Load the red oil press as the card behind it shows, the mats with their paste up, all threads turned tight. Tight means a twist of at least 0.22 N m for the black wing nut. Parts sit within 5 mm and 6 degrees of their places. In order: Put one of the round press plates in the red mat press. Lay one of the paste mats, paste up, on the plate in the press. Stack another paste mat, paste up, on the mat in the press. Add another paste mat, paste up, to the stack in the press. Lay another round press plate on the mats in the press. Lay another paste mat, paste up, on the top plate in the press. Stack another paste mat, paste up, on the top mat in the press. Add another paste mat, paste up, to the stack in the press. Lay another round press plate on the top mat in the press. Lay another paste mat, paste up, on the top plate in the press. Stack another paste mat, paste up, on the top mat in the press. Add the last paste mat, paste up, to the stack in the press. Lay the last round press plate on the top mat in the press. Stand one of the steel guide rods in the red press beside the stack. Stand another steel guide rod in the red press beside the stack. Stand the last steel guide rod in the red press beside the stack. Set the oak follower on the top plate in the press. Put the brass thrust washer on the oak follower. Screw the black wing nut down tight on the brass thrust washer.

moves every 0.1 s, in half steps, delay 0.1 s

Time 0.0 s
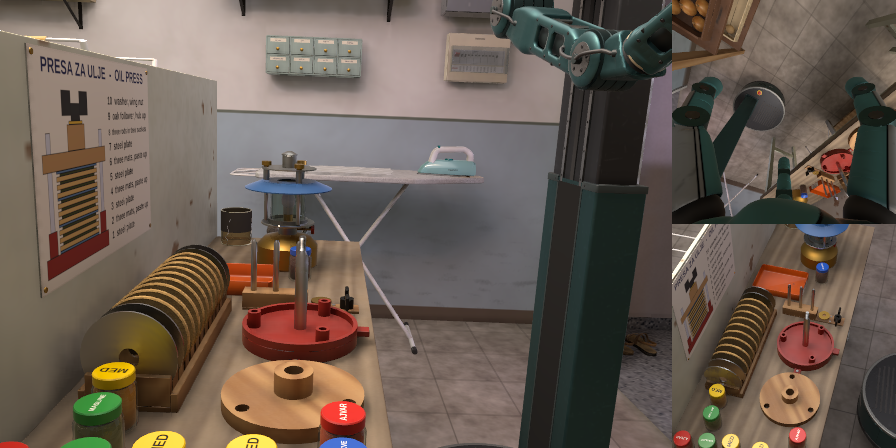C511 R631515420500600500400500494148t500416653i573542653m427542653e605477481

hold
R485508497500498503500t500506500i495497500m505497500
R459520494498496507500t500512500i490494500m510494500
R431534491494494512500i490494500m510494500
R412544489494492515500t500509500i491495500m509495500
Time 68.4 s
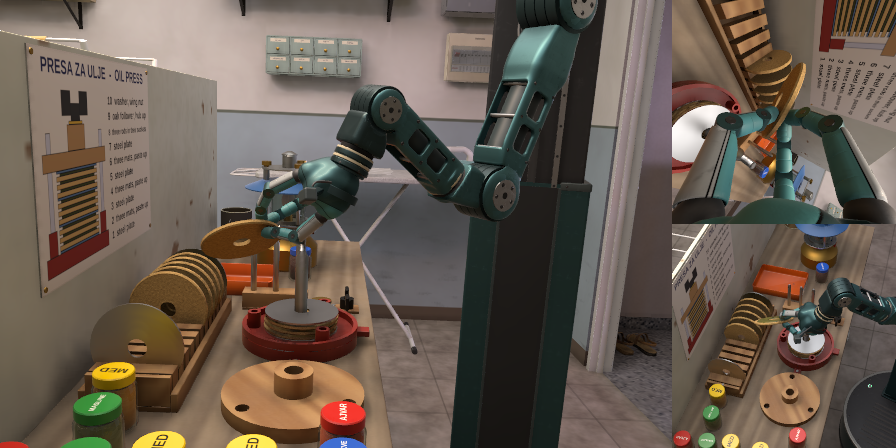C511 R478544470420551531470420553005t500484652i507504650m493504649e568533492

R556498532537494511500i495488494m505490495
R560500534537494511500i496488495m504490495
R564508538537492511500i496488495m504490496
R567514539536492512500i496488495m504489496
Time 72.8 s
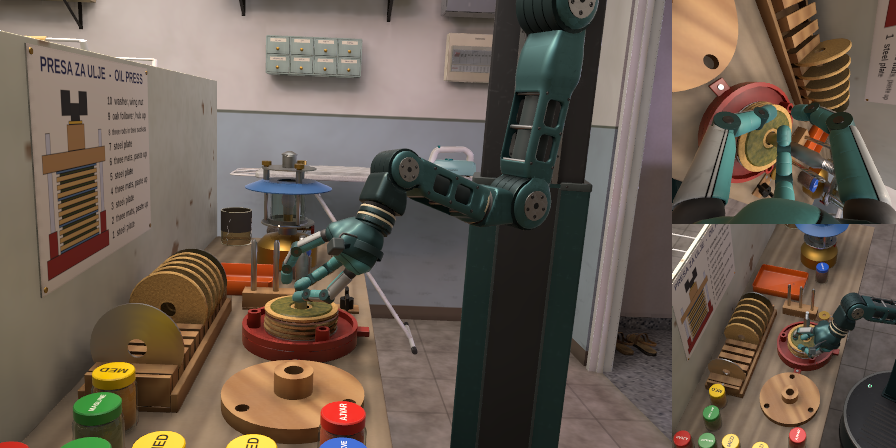C511 R484570471426566516471448580021t500481653i517510652m484509652e581537502

R419486495464518503500
R418486504464518503500
R416486511464518500500
R417488515464518500500
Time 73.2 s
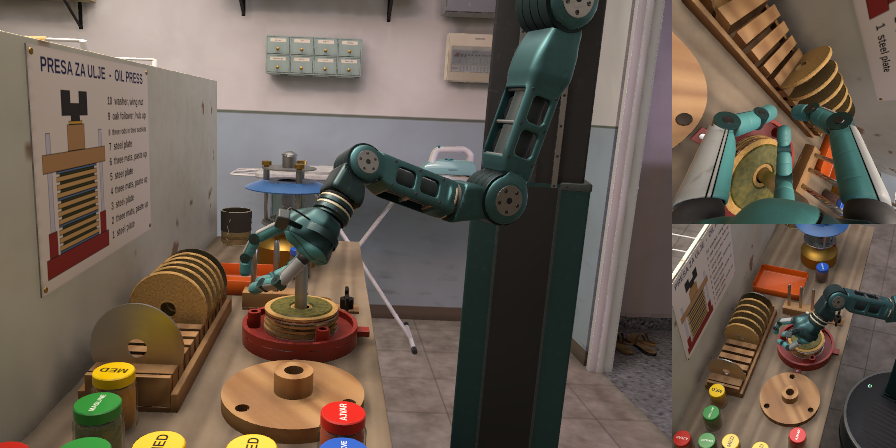C511 R467567471427568509483470594021t500481653i517510652m484509652e569534500

R423492516466520499500
R433498515468520498500
R449506510469518497500
R467514506475516497500
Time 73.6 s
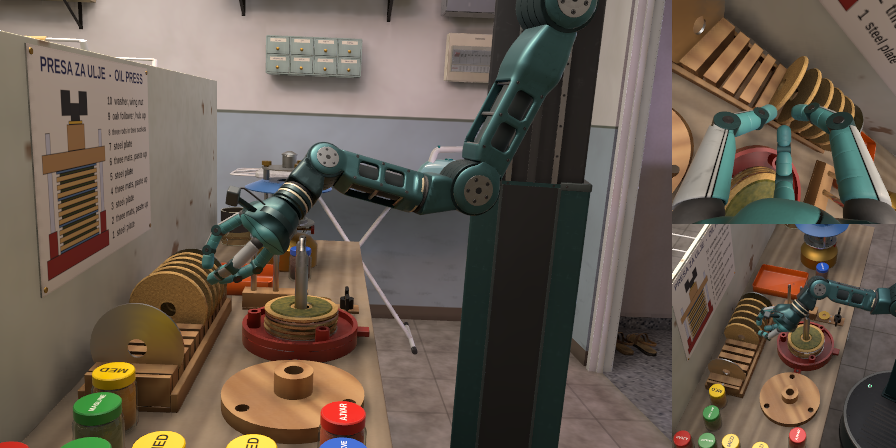C511 R453566474429570502497493600021t500481653i517510652m484509652e558531501

R484512503484510500500
hold
hold
hold
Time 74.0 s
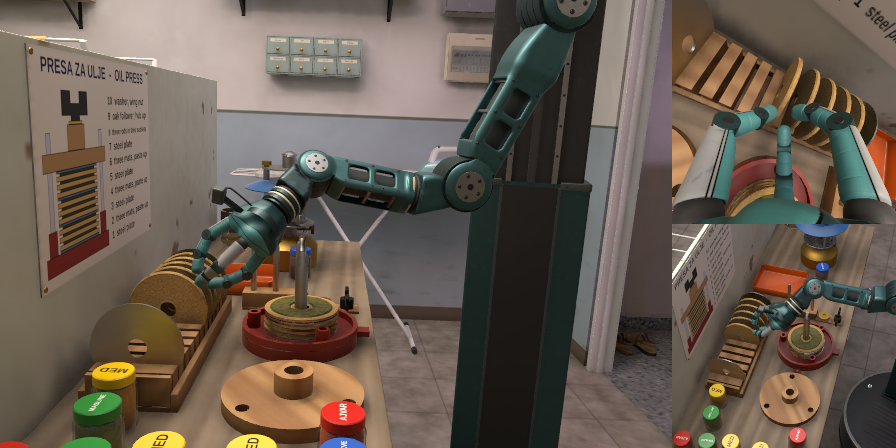C511 R451568474429571500501500600021t500481653i517510652m484509652e557530502

R489508499500498500500
R477518500502496499500t500504499i498499500m502499500
R473524501t500506499i496497500m504497500
R476524502t500506500
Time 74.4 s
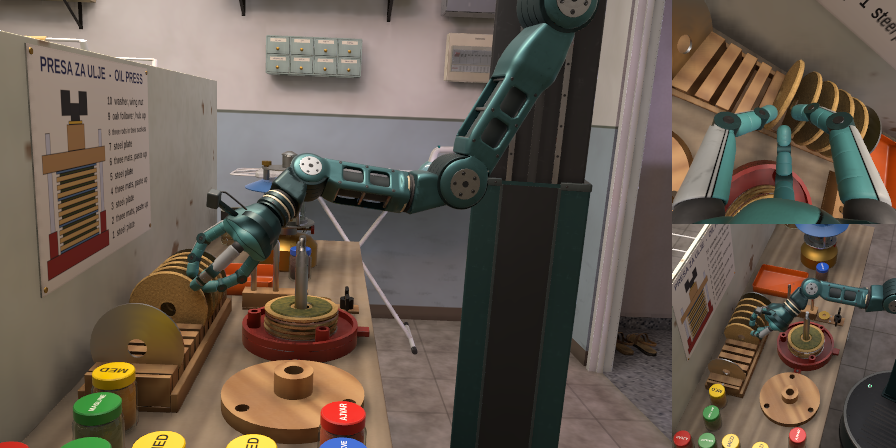C511 R447571474429571500499500600017t500484652i515509653m485509653e553528501

R484516500t500503500i495497500m505497500
Rt500499500i495497500m500500499
Ri495497500m499501500
Rt500505498i496498498m504498498
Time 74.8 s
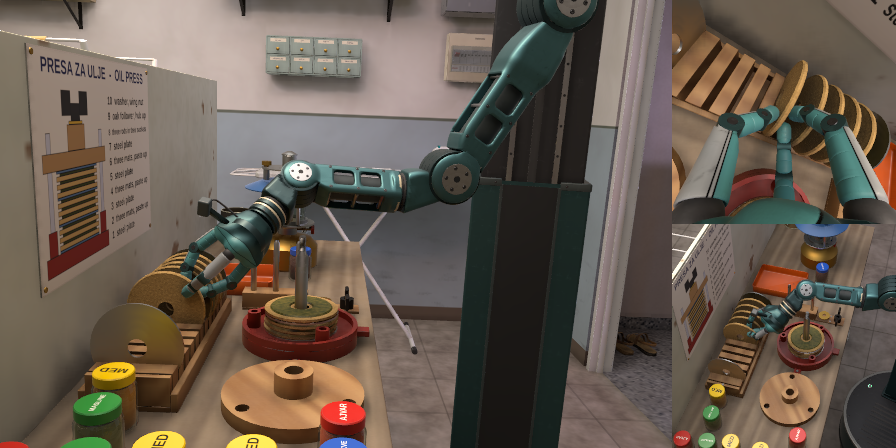C511 R445573474429571500499500600013t500483653i511507654m487507652e551527501

Rt500512495i490494493m512493494
Rt500517492i484491489m518490490
Rt500518491i482489487m518490489
R500486500t500519491i485491490m514492491
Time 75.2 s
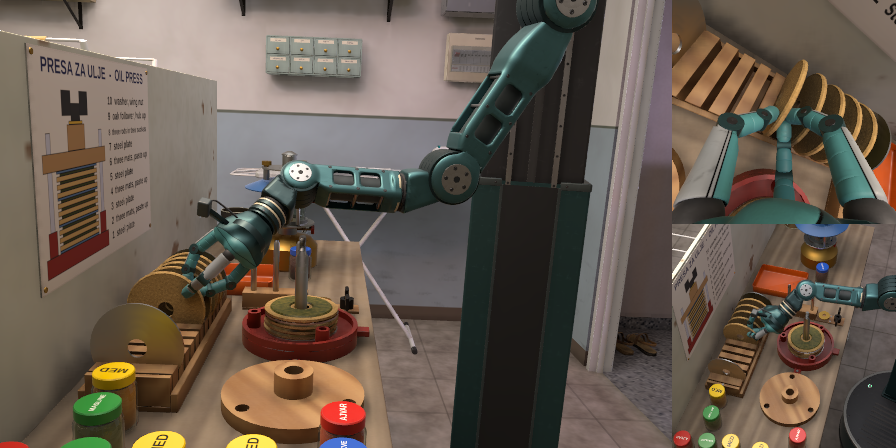C511 R445573474430571500499500600005t500484653i507504651m493504650e551527501

R500464500t500518491i487492491
R500442500501500502500
R500428500504498502500t500519490i488492492m512492492
R507418497512494503500i489492492m511492492
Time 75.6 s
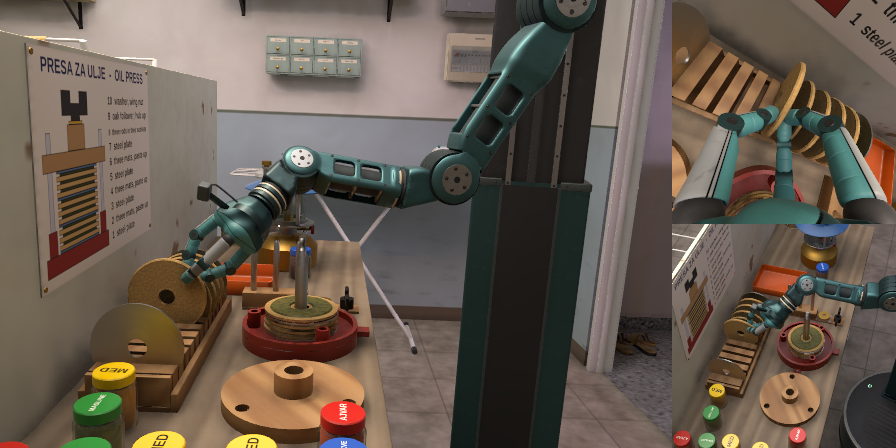C511 R445563474429571500498499600005t500484653i507504650m493504650e551527501

R518410491525492506500i489491492m511492493
R533418484532490508500i489491492m511492493
R545430479533488507500i490491493m511492493
R553448486535490505500i490491493m510492493
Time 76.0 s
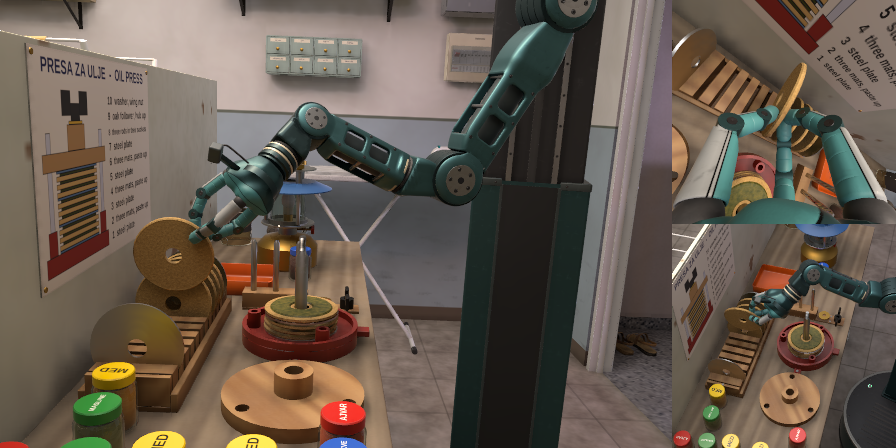C511 R451546471426567508492479597004t500484653i507504650m493504650e553528498

R553462493538490506500t500520490i490490493m510491493
R554476500538490506500i491490493m510491493
R554486503538492506500i491490493m510491493
R552492507538492506500i491490493m510491493
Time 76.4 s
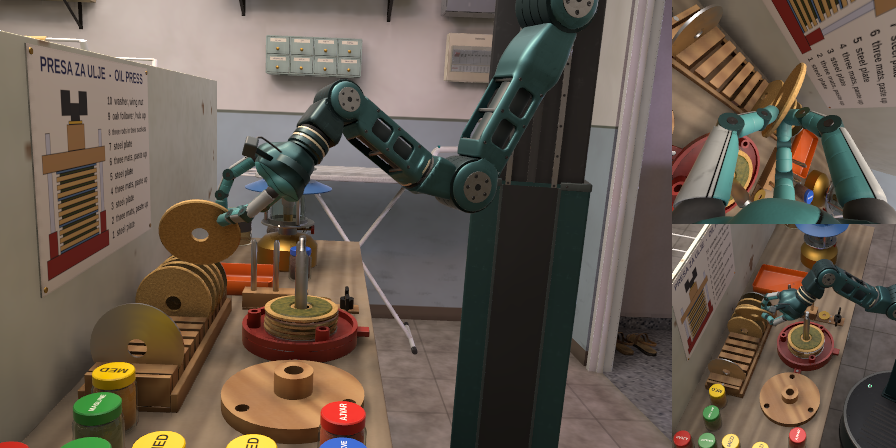C511 R462540471422560520487454588004t500484653i507504651m493504650e559530495

R553496509537492504500t500520489i492489493m510491493
R553500512537492504500i492489493m509490493
R552504514537492504500i492489493m509490493
R552508514538490503500i492489493m509490493
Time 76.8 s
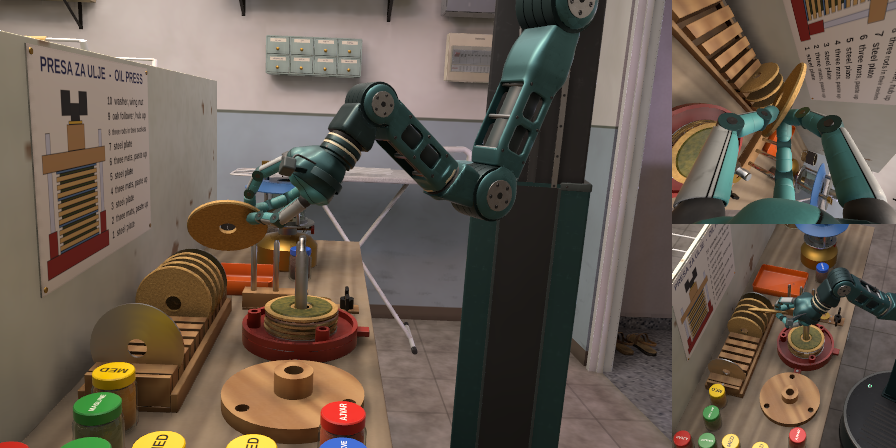C511 R473540474419551530484432572004t500484653i507504651m493504650e567533495

R554510513538492503500i493489493m509490493
R554510513538492503500t500521489i493488493m509490493
R552512514537492504500i493488493m508490493
R551512516537490504500i493488494m508490494
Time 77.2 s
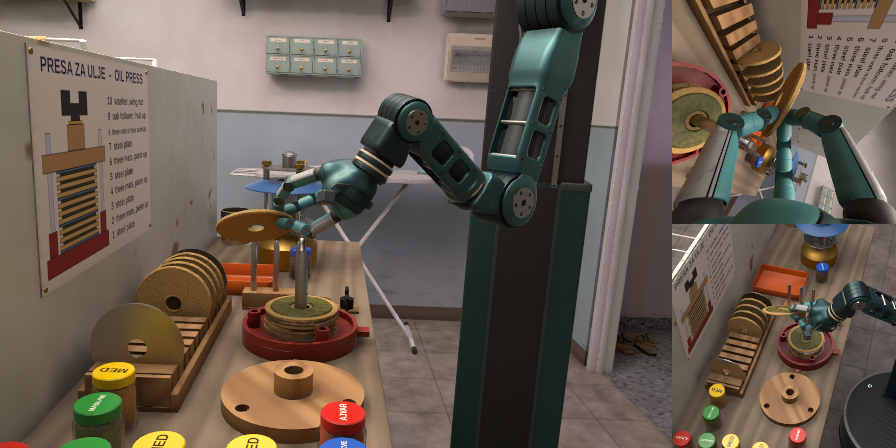C511 R484542477416540536481415550004t500484653i507504650m493504650e577536497

R554514516538490503500i494488494m508490494
R553514519537492501500i494488494m508490494
R553514519537492501500i494488494m508490494
R548512518535492502500t501521488i494488494m507490493
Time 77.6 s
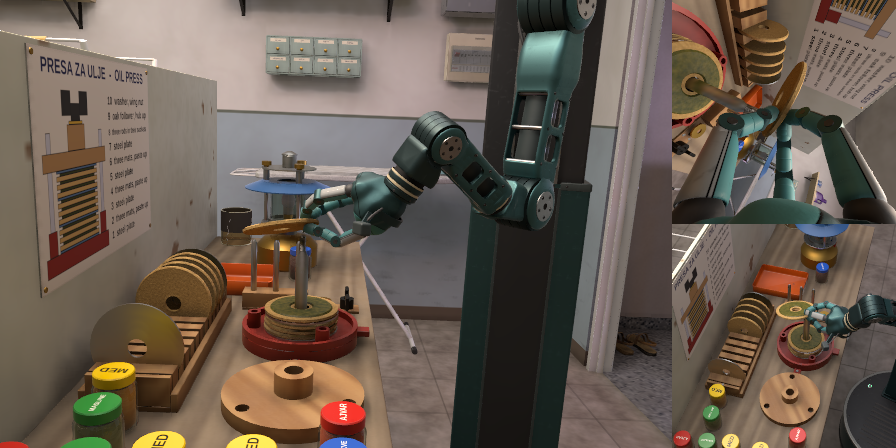C511 R495544481413528540480405524005t500484653i507504651m493504650e587538502

R544510516531492503500i494488494m507490494
R530508512520494502500i494488494m507490494
R513504507508498501500i494488494m507489494
R501500502503500500500i494488494m507489494
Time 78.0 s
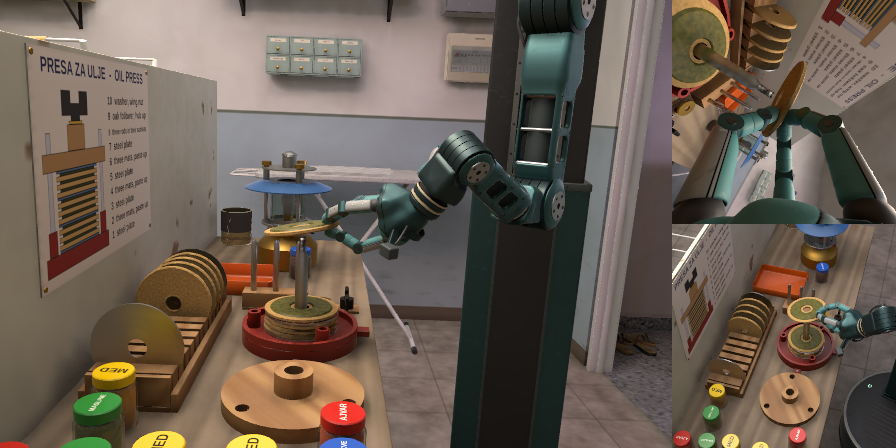C511 R501545483411521539481402509005t500484653i507504651m493504650e592538507

Ri494488494m507489494
Rt501522488i494488494m506489494
R502512499t501522488i494488494m506489494
R503530500499502498500t501522488i494488494m506489494
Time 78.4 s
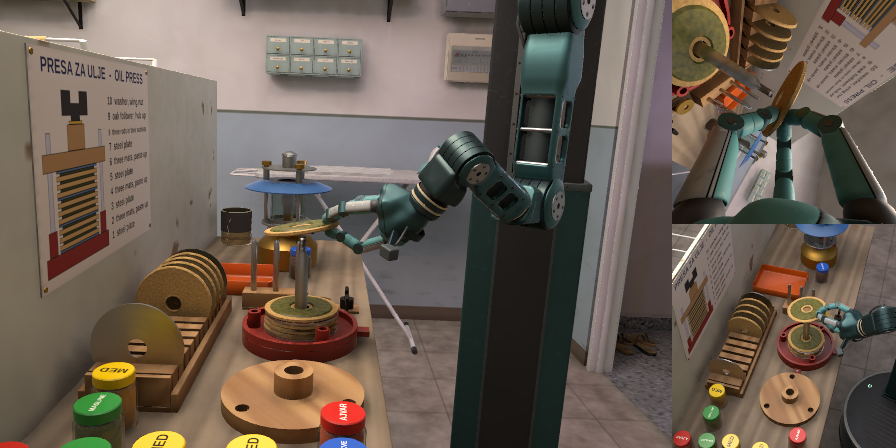C511 R501546483411521540481402508005t500484653i507504651m493504650e592538507

R503548500497502497500t501522488i494488494m506489494
R500554500498500494500t501522488i495489494m506489494
R498564501497500493500t501522488i495489494m506488494
R498572501495500491500t501522488i495489494m506488494
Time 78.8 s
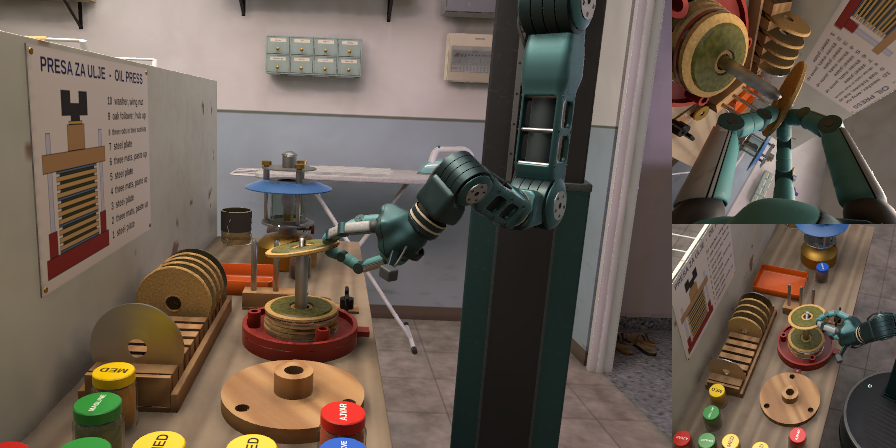C511 R501557483412525540477403510005t500484653i507504650m493504650e594538508

R500572500497500493500t501522488i494489495m505488494
R500562500498500494500t501521488i494491495m506490494
R500548500497500493500t500510495i497495498m503495498
R497536500495500491500t500499500i500500499m500500501
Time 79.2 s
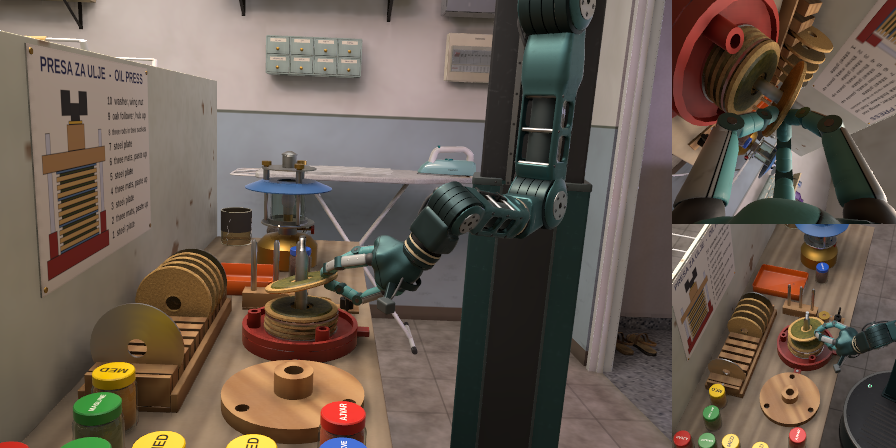C511 R501571483413530540472405512005t500484653i507504651m493504650e594538508

R496524501493500485500i501501500m499501500
R494516502490500478500t500499500i502501500m498501500
R496506501489500480500t500499499i502501500
Rt500498499i503502500m497502500
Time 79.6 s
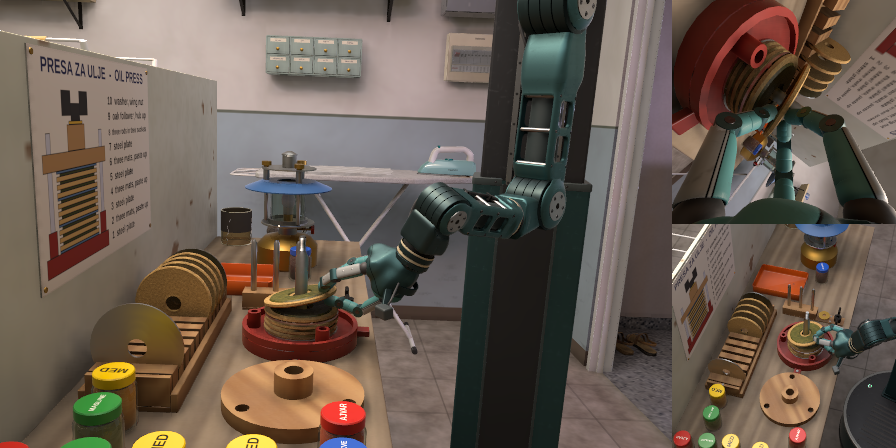C511 R500575483418543538461410518010t500481654i509505651m491505651e592538507

Rt500497499i506504501m493504501
R500500500t500498499i507504501m493504501
Rt500499499i506503502
R500502500499500496500m497502501
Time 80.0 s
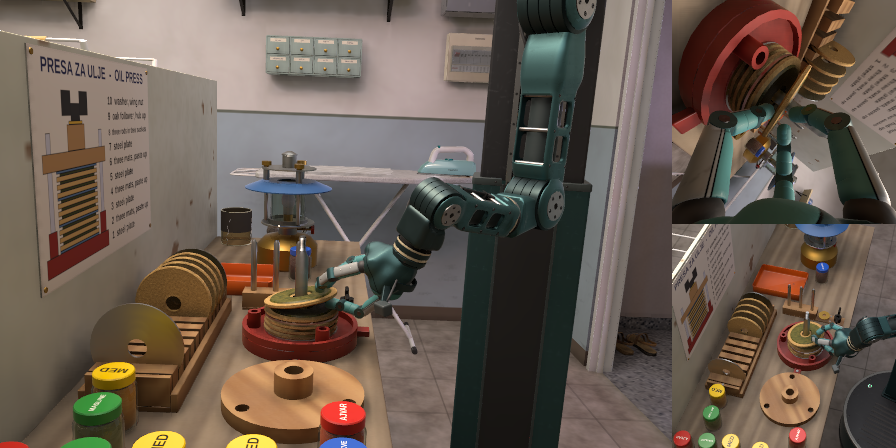C511 R500575484418544537460410518022t500478653i515509651m485509652e592538506

R498506501493500482500t500501499
R503508500488500476500
R518502491491500482500t500502499
R532494485492502491500i498499499m502499499
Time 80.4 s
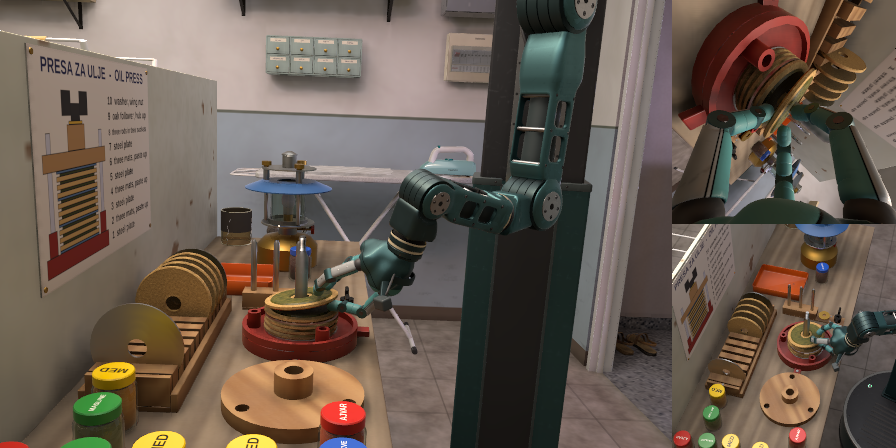C511 R502577483425556535449417523023t500478652i516509652m484509652e590538505

R532480485489508496500t500506498i492495496m507496496
R516472487482514499500t500510496i486492493m514492493
R489472483474520503500t500513494i483490490m517490490
R465476479470524504500t500497502i507504503m494504503
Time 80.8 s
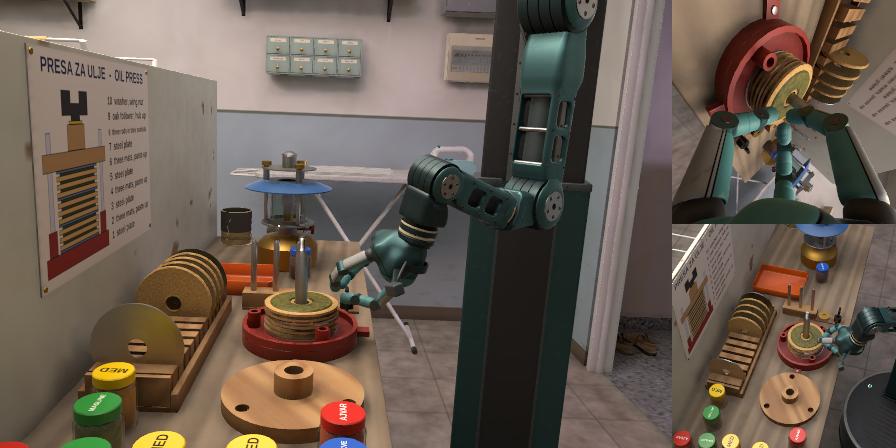C511 R505572480428561534451421538001t500488648i506504647m494504647e590538505

R449478474468524505500
R439480472468522505500m490506505
R432480473467522503500t500497502
R427480476465520505500
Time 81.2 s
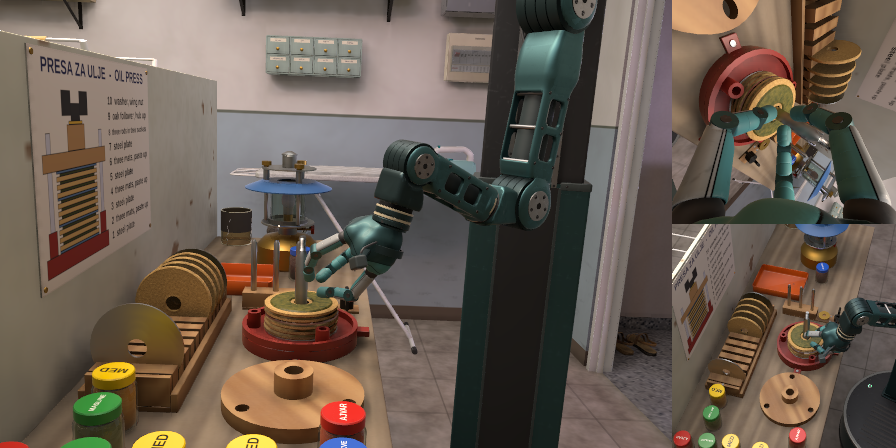C511 R493568474432566531462431562021t500481652i516509652m484509652e580537500

R423482480467520506500
R422484488467520506500
R423486497464518506500
R425490509464518506500
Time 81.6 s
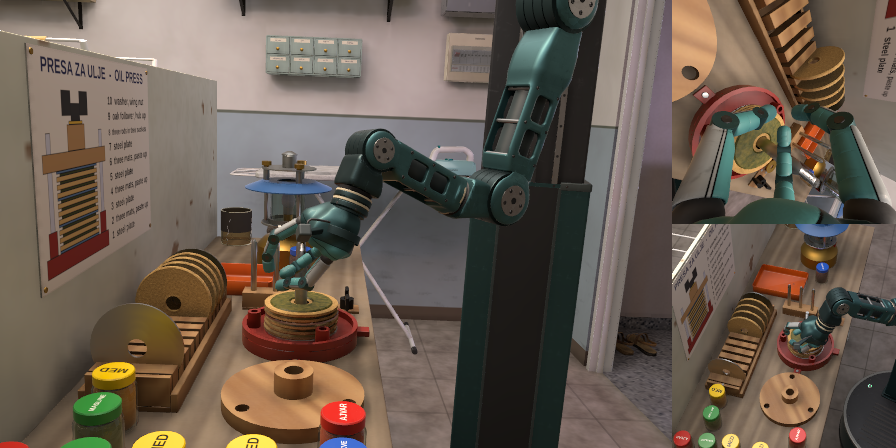C511 R477565471433570524475448582022t500481653i517510652m483510652e569534497

R427494520465516508500
R431496529465516508500
R435500534465516508500
R441504535464516506500
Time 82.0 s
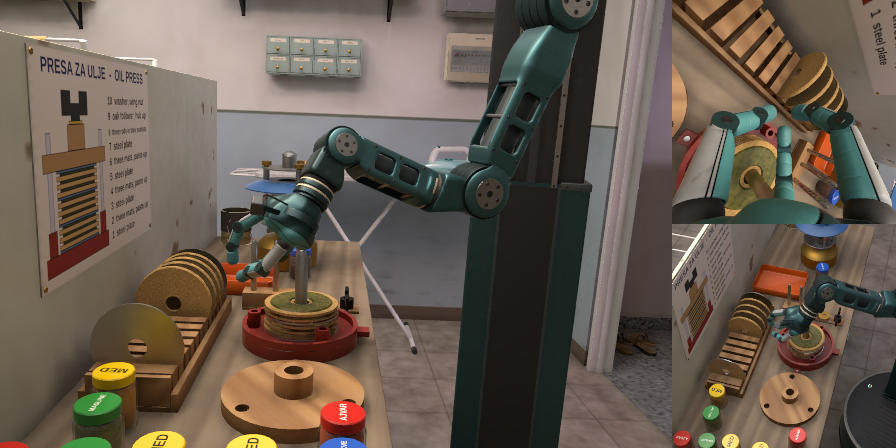C511 R463564476432572514487470594022t500481653i517510652m483510652e562532500

R445510534462516507500
R453514528465514508500
R464518516469512507500
R478516508475510504500
